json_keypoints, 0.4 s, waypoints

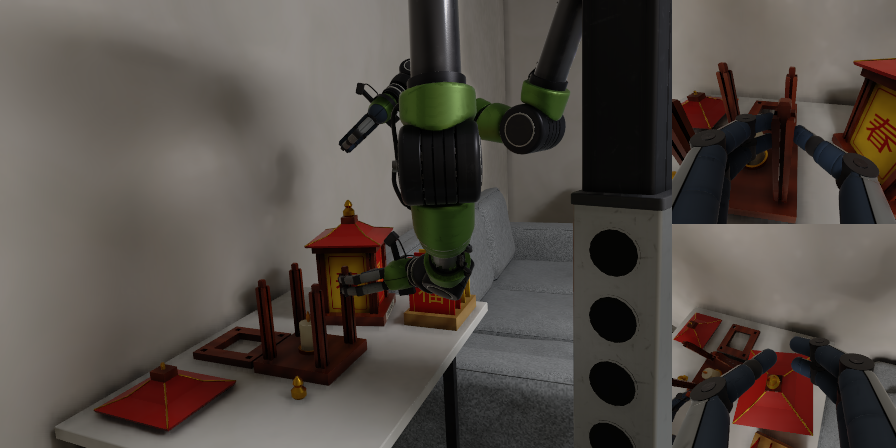R 600 -47 1216, 54 54 -64, 71 -71 0, 13, tips 0 -16 145, 12 14 146, -12 14 146. L 405 142 954, 87 46 -20, 46 -89 -5, 13, tips 0 15 144, 12 -16 146, -12 -15 146. Base. Camera -460 856 1299, 77 -61 -19, -64 -77 -8
{"right": {"points": [535.2, -112.4, 1293.2, 588.5, -35.7, 1216.0, 611.8, -59.1, 1216.0], "thumb": [0.0, -15.8, 145.3], "index": [11.5, 14.3, 146.4], "middle": [-11.5, 14.3, 146.4]}, "left": {"points": [301.2, 87.0, 977.5, 412.8, 127.4, 953.0, 397.5, 157.0, 954.8], "thumb": [0.0, 15.0, 144.3], "index": [11.5, -15.8, 145.6], "middle": [-11.5, -15.2, 146.1]}, "base": [0.0, 0.0, 0.000]}

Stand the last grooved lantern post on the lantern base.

{"right": {"points": [534.9, -112.8, 1293.8, 588.1, -36.3, 1216.4, 611.6, -59.7, 1216.5], "thumb": [0.0, -15.7, 145.0], "index": [11.5, 14.5, 145.9], "middle": [-11.5, 14.5, 145.9]}, "left": {"points": [300.1, 88.0, 977.5, 413.5, 124.3, 952.6, 396.0, 159.1, 954.5], "thumb": [0.0, 18.2, 144.5], "index": [11.5, -19.4, 146.1], "middle": [-11.5, -18.9, 146.4]}, "base": [-0.2, -0.1, 0.000]}
